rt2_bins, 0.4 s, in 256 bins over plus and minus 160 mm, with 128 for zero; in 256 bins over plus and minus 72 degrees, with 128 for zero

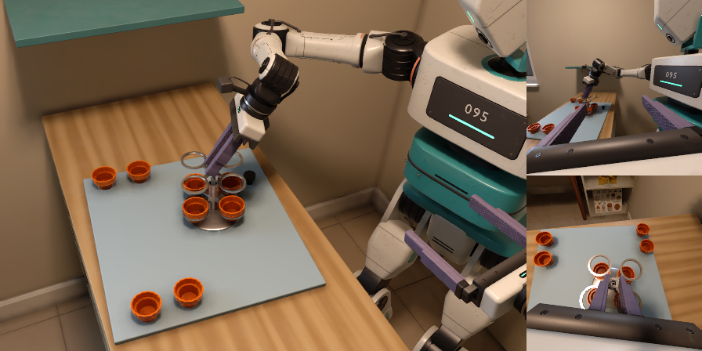R 501 -372 146, 40 -30 -87, -60 -80 0, 22. L 402 105 283, -25 -97 -7, -96 24 14, 128. Camera 1064 322 901, -54 -52 -66, -72 69 5

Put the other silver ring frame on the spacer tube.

0 128 129 113 128 128 128 254 128 128 128 128 128 128 0
